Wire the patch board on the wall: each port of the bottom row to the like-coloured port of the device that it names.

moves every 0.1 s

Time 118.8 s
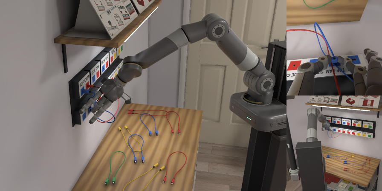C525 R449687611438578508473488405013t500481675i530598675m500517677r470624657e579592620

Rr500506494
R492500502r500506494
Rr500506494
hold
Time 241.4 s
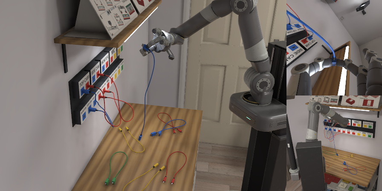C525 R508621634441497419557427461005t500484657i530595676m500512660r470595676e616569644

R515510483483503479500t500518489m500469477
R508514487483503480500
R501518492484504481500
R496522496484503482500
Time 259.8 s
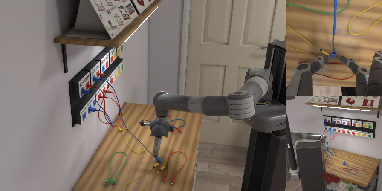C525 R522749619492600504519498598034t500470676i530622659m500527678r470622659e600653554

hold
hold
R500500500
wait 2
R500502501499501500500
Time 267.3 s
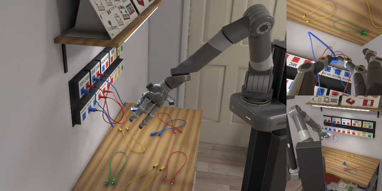C525 R497693620433572516495517402013t500482675i530595676m500518678r470594676e619579596

R488498499484513495500
R485498500486510496500e481493535
R478499502489508497500
R472500502492506497500
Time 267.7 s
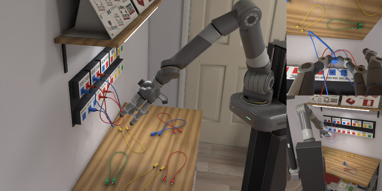C525 R489692620439578512480499402013t500482675i530595676m500518678r470594676e610576610

R465500506495503498500
R462500509497501499500
R464500509
R467500507
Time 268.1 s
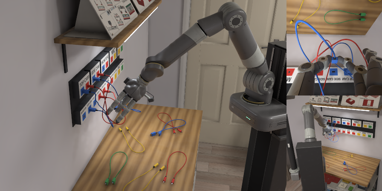C525 R473692623441580510478496403013t500482675i530595676m500518678r470594676e597580617

R474500505
R482500504
R490500503t500530485i500499500m500454472
R495500501
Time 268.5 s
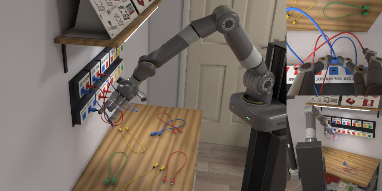C525 R466692625441580510478496402013t500482675i530595676m500518678r470594676e591583619

hold
R500500500
hold
hold
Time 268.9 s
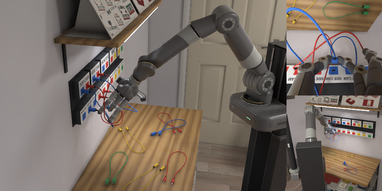C525 R466692625440580510478496402013t500482675i530594676m500518678r470594676e590583619

hold
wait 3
Rr500513493
Rr500519489
Rr500518489
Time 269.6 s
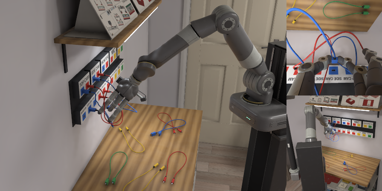C525 R466692625440580510478496402013t500482675i530594676m500518678r470604672e590583619

Rr500518488
Rr500514489
Rr500512491
Rr500507494
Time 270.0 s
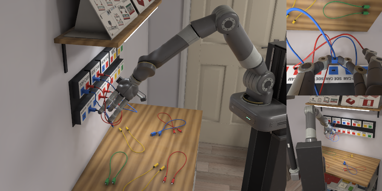C525 R466692625440580510478496402013t500482675i530594676m500518678r470622659e590583619

hold
hold
R500497500
R499495500
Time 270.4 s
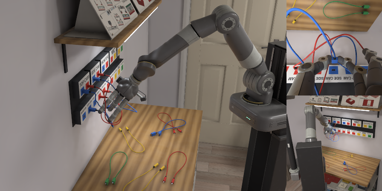C525 R466692625440580510478496402013t500482675i530594676m500518678r470627655e591583620

R498490501
R495487501
R491488503
R486493504
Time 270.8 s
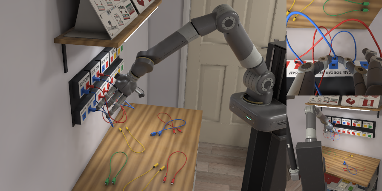C525 R464687626440580510479496402013t500482675i530594676m500518678r470627655e591583621

R483498505
R483500504
R486501505
R489501503499500500500
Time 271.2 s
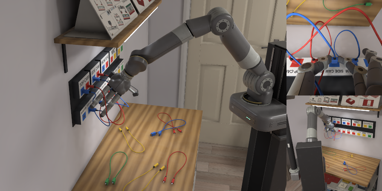C525 R456687628441580510478496402013t500482675i530594676m500518678r470627655e586586623

R491501502
R493501501
R496501501
R498501501
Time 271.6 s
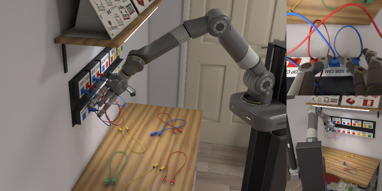C525 R454688628441580509478495402013t500482675i530594676m500518678r470627655e583588624

hold
hold
hold
R499500500
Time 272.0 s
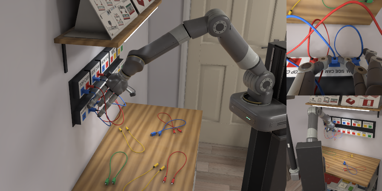C525 R454688628440580509478495402013t500482675i530594676m500518678r470627655e583588624

hold
R498500500
R498500500
hold
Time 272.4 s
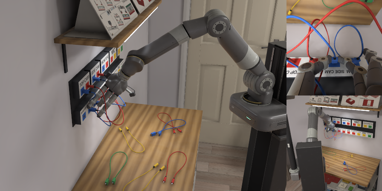C525 R453688628441580509478495402012t500482675i530594676m500518678r470627655e583588624

hold
R499499501
hold
hold
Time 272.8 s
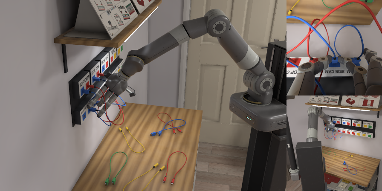C525 R453688628441580509478495402012t500482675i530594676m500518678r470627655e583588624

R498500500
R497500500
R496499501
R495499502
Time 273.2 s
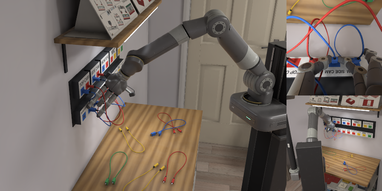C525 R453688628441580509478495403013t500482675i530594676m500518678r470627655e582589624

R493499502
R492499501
R493500501
R493499501
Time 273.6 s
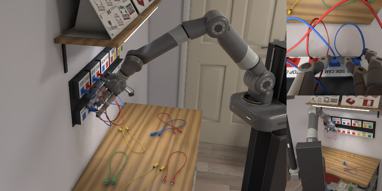C525 R452688629441580509478495403013t500482675i530594676m500518678r470627655e581589624

hold
R494500501
hold
Rr500502498
Rr500504496
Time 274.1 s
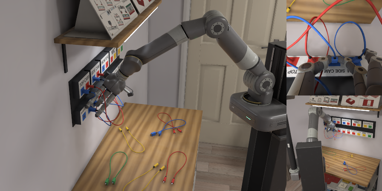C525 R451688629440580509479495402012t500482675i530594676m500518678r470627655e581590625

hold
R497499501
hold
R497499501
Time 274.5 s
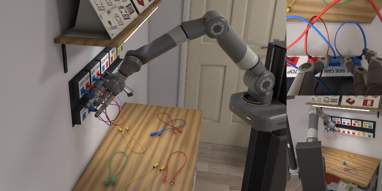C525 R450688629440580509479495402012t500482675i530594676m500518678r470631651e581590624

hold
R497499501
hold
hold
hold
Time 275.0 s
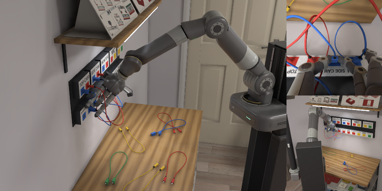C525 R450688629440579509479495402012t500482675i530594676m500518678r470631651e581590624

hold
hold
hold
Rr500495505
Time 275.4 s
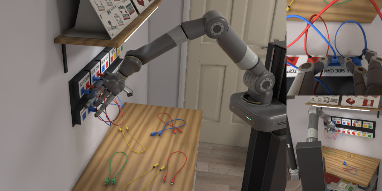C525 R450688629440579509479495402012t500482675i530594676m500518678r470631651e581590624

Rr500494506
Rr500494506
Rr500493507
Rr500492507
Rr500493506
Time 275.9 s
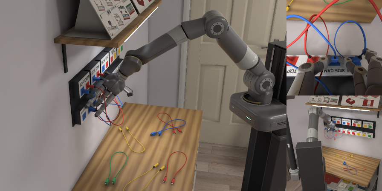C525 R450688629439579509480495402012t500482675i530594676m500518678r470628653e581590625

hold
hold
hold
hold
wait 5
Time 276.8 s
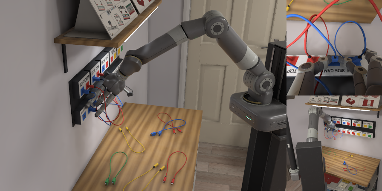C525 R450688629440579509480495402012t500482675i530594676m500518678r470628654e581590625

hold
hold
hold
hold
hold
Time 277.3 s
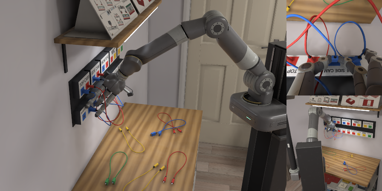C525 R450688629440579509480495402012t500482675i530594676m500518678r470627654e581590625

hold
R497500502500501499500
hold
hold
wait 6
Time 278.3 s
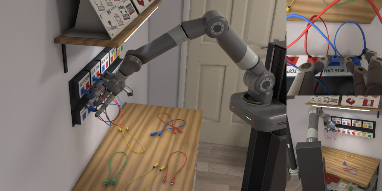C525 R450688629440580508480495402012t500482675i530594676m500518678r470627654e581590625

hold
hold
hold
hold
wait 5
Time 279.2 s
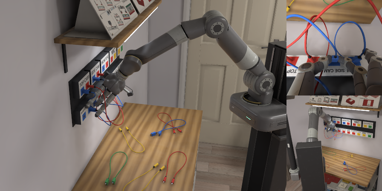C525 R450688629440580508480495402012t500482675i530594676m500518678r470627655e581590625

hold
R498500502t500491501i500530481m500495497r500500501
R499501501t500489501i500525486m500507500
R499501501t500489501i500522486m500508500r500498502
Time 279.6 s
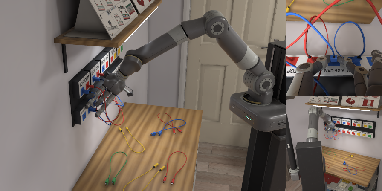C525 R450688629440580509480495402021t500475676i530618663m500519677r470627654e581590625

Rt500492501i500510492m500510501r500497503
R500500501t500498500m500503501r500496504
R502500500501501500500t500502500m500499501r500495504
R506500499502501502500r500496504
